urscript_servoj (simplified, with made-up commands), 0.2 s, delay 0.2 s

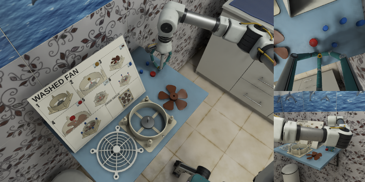R joints 70 53 -59 79 -107 98 -100, 598 -334 11, 0 0 -100, 52 -86 0, 12, tips 0 -11 198, 11 7 199, -11 6 199. Torso joints 313. Base. Camera 347 270 829, 28 -44 -85, -83 -56 2
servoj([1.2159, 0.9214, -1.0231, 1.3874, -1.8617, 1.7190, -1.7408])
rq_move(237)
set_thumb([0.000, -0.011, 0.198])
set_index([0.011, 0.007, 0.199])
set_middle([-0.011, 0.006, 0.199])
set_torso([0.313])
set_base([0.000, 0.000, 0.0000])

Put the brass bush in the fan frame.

servoj([1.2169, 0.9227, -1.0225, 1.3938, -1.8601, 1.7221, -1.7358])
rq_move(255)
set_thumb([0.000, -0.002, 0.195])
set_index([-0.002, -0.001, 0.194])
set_middle([0.002, 0.000, 0.194])
